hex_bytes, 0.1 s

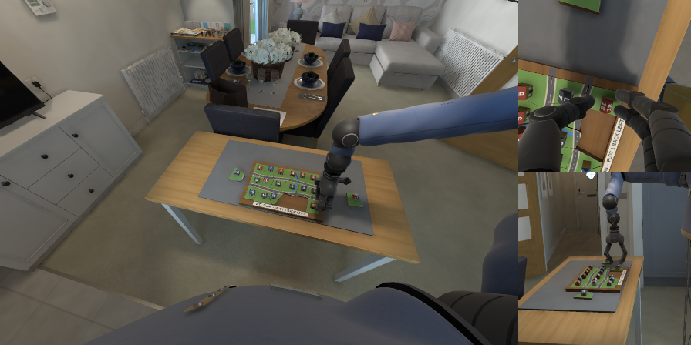R 272 688 401, 2 100 -2, -7 -2 -100, 33, tips 0 -29 177, 15 27 178, -15 27 178. Base. Camera 767, 0 77 64, 100 0 0

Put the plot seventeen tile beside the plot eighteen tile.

8577D77E37F57F19B9C77800800800800800800800800800800800800
